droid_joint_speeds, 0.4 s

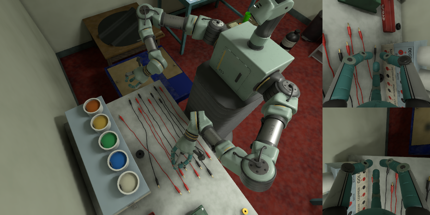R joints 96 51 -114 131 80 -118 -19, 501 -328 951, 57 -42 -71, -57 42 -70, 20, tips 0 -18 147, 16 9 146, -16 9 146. L joints 98 31 -115 126 89 -121 -8, 520 207 951, 61 36 -71, 61 36 71, 20, tips 0 18 147, 16 -9 147, -16 -9 147. Torso joints 368. Base. Camera 678 296 1788, -26 -40 -88, -86 51 2

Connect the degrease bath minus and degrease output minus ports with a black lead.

[-0.06, -0.85, -0.23, -0.61, 0.67, -0.12, 0.99, 0.86, 0.000, 0.000, 0.000, 0.000, 0.000, 0.000, 0.000, 0.000, 0.000, -0.25, -0.37, 0.03, -0.74, -0.02, 0.10, -0.02, 0.86, 0.000, 0.000, 0.000, 0.000, 0.000, 0.000, 0.000, 0.000, 0.000, -0.003, 0.000, 0.000, 0.000]
